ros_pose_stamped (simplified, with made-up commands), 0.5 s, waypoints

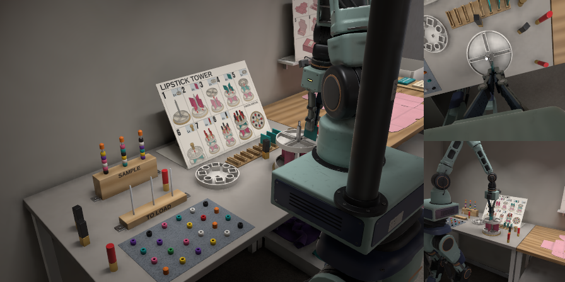R 302 -252 913, 9 1 -100, 0 -100 -1, 3. Base. Camera -368 711 1408, 69 -58 -43, -65 -76 -3
pose: {position: {x: 0.3021, y: -0.2520, z: 0.9131}, orientation: {x: -0.999, y: -0.001, z: -0.045, w: 0.003}}
gripper: {position: 0.0028}
base: {forward: 0.0000, left: 0.0000, turn_left: 0.000}

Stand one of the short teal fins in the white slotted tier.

pose: {position: {x: 0.3023, y: -0.2457, z: 0.9094}, orientation: {x: -0.999, y: 0.003, z: -0.045, w: 0.003}}
gripper: {position: 0.0003}
base: {forward: 0.0001, left: 0.0000, turn_left: 0.000}
